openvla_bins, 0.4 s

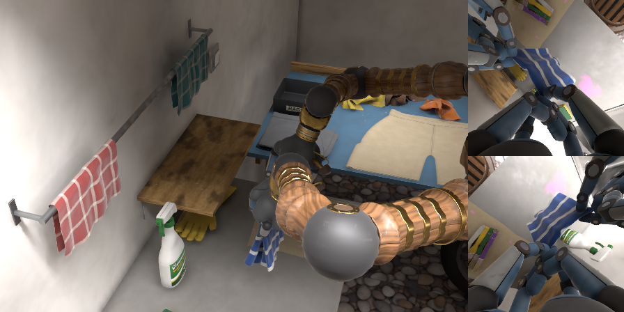R 124 107 1569, -35 87 35, -91 -40 9, 0, tips 0 -3 174, -25 0 111, 8 12 180, 18 0 144. L 86 171 1477, -13 49 86, 91 40 -10, 0, tips 0 5 175, -27 0 110, 5 -14 183, 12 0 139. Base. Camera 2206, -1 -81 -59

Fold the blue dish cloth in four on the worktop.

117 92 124 134 118 142 0 128 128 128 128 128 128 128 128 128 128 128 128 117 92 124 133 117 143 1 128 128 128 128 128 128 128 128 128 128 128 128 128 128 128
